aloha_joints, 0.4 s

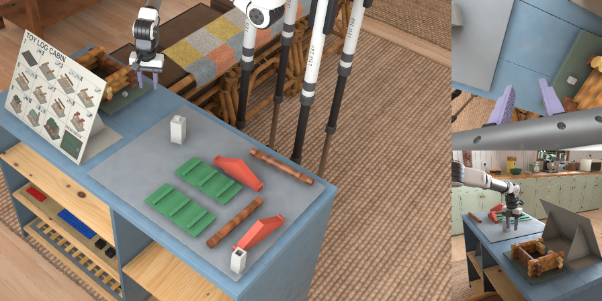R joints 84 108 -101 118 -78 72 -7, 624 -189 118, 0 1 -100, 60 -80 -1, 40. Torso joints 650. Base. Camera 1653 1036 1360, -55 -46 -70, -67 74 5
[1.463, 1.891, -1.766, 2.065, -1.357, 1.252, -0.116, 0.36, 0.650, 0.000, 0.000, 0.000]

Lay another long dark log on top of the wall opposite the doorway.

[1.321, 1.898, -1.759, 2.244, -1.405, 1.219, 0.022, 0.36, 0.650, 0.000, 0.000, 0.000]
